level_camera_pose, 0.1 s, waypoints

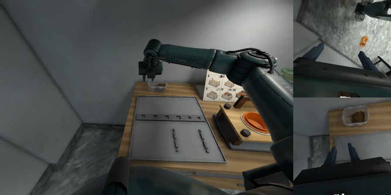R 10 322 517, -7 88 47, 100 3 9, 36. L -445 257 42, 0 100 1, 37 1 -93, 110. Base. Head -12 42. Camera 532, 0 67 74, 100 0 0
R503581379493588547600503509036 L389564260500600501537501407110 B500500500 E500500

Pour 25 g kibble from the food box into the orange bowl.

R516591396495579561600504502036 L389564261 E499500
